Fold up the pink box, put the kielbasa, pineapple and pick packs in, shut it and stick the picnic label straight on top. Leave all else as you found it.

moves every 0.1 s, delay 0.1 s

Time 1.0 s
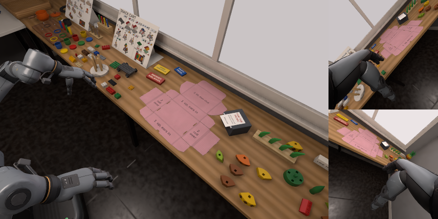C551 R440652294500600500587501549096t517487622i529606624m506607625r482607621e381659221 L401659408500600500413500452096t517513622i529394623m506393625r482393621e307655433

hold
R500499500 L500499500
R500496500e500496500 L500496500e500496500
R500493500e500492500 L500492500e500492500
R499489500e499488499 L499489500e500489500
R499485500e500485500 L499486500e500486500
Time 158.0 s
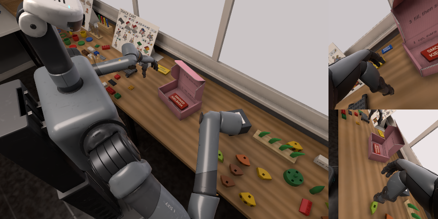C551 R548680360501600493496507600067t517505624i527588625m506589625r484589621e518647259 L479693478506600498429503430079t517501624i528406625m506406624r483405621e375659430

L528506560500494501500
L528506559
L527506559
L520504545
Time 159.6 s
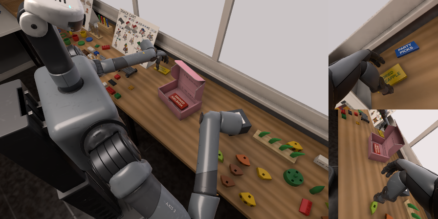C551 R549680360501600493496507600067t517505624i527588625m506589625r484589621e518647259 L497713518506600499437503422073t517498624i528408625m506408624r483409621e407661444

L499516500t500501500
L499510499t500498500i500500499m500501500
Lt500494500i500502500m500502500
Lt500490500i500504500m500503500
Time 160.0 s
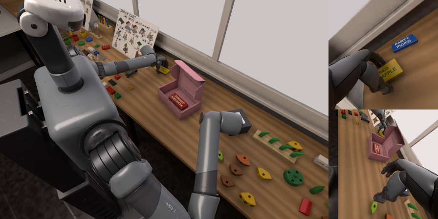C551 R549680360501600493496507600067t517505624i527588625m506589625r484589621e518647259 L498721518506600499437503422071t517497624i528409625m506409624r483409621e409662443

Lt500501500i500501500m500499500
Lt500505500m500499500
Lt500508499
Lt500505499
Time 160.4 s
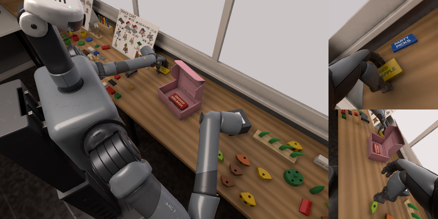C551 R549680360501600493496507600067t517505624i527588625m506589625r484589621e518647259 L497721518506600499437503422067t517494624i527410625m506410624r483409621e409662443

L500501500t500501500
Le499498503
L500500500
hold
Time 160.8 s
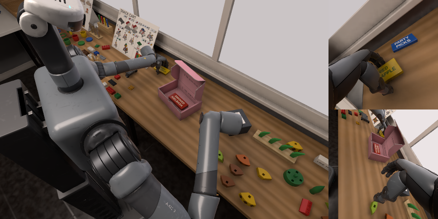C551 R549680360501600493496507600067t517505624i527588625m506589625r484589621e518647259 L497721518506600499437503422072t517498623i528410625m506410624r483409621e409662443

Lt500499500
Lt500497500i500503500m500503500r500503500
Lt500495500i500505500m500505500r500505500
Li500505500m500505500
Lt500495500i500505500m500505500r500505500
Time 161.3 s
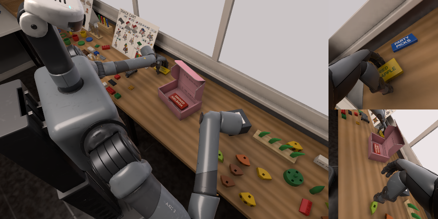C551 R549680360501600493496507600067t517505624i527588625m506589625r484589621e518647259 L497721518506600499437503422068t517496624i527412625m506412624r484411621e409662443

Lt500495500i500505500m500505500r500505500
Lt500495500i500505500m500505500r500505500
Lt500495500i500505500m500505500r500505500
Lt500495500i500505500m500505500r500505500
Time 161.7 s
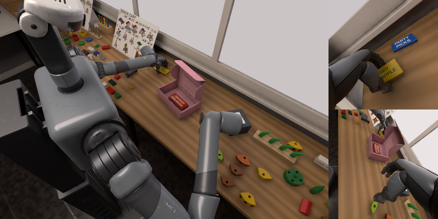C551 R549680360501600493496507600067t517505624i527588625m506589625r484589621e518647259 L497721518506600499437503422059t517493624i527417625m506417625r484417621e409662443

Lt500495500i500505500m500505500r500505500
Lt500499500i500505500m500501500r500505500
Lt500496500i500501500r500505500
Lt500492500i500502500m500501500r500501500
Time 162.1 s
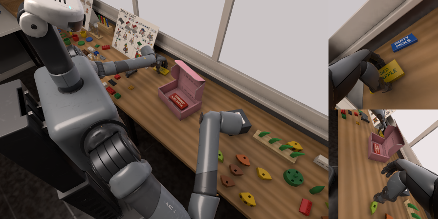C551 R549680360501600493496507600067t517505624i527588625m506589625r484589621e518647259 L497721518506600499437503422052t517491624i526423625m506422625r485422621e409662443

Lt501487499i500504499m500502499r500501500
hold
L500500500t500487499i500506499m500504499
L500495500
L500487501
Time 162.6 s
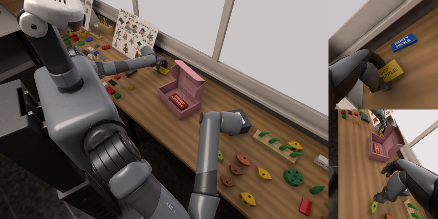C551 R549680360501600493496507600067t517505624i527588625m506589625r484589621e518647259 L497721518506600499437503422050t517489623i526422624m506422624r485422621e409662443

L501473501
L501462500
L501458500
L500460500
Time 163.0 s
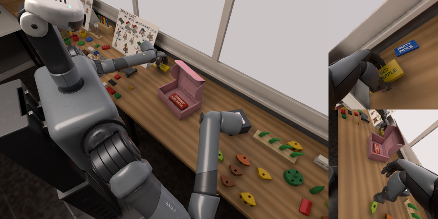C551 R549680360501600493496507600067t517505624i527588625m506589625r484589621e518647259 L497713518506600500437503422050t517489623i526423624m506422624r485422621e406660445

L500475500
hold
hold
hold
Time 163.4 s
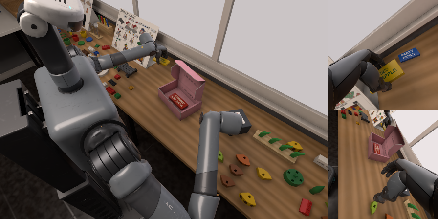C551 R549680360501600493496507600067t517505624i527588625m506589625r484589621e518647259 L497700518506600500437503422050t517489623i526423624m506422624r485422621e404657447

L484495484
L468491467500501500500
L461489458500503500500
L464489456500504500500
